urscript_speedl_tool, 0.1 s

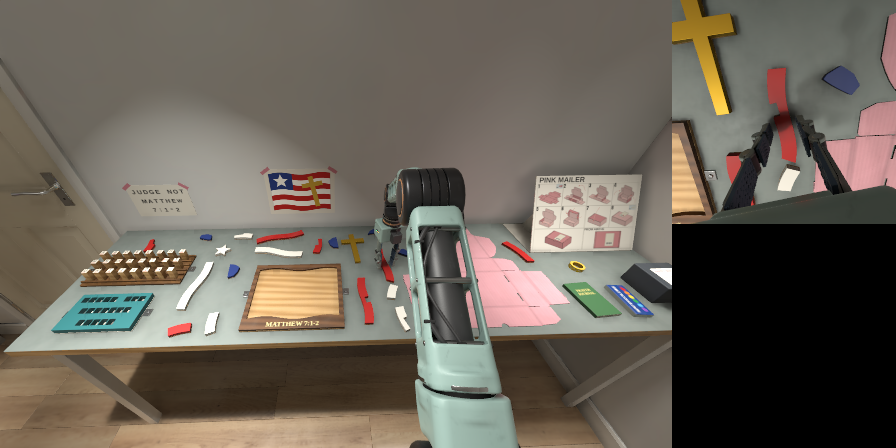R 183 659 643, 0 100 -1, 97 0 25, 42. Base. Camera 1492, 0 60 80, 100 0 0

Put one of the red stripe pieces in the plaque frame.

speedl(in_tool([-0.004, -0.004, 0.003, 0.00, 0.00, 0.00]), a=5)
rq_move(177)
set_base([0.000, 0.000, 0.00])
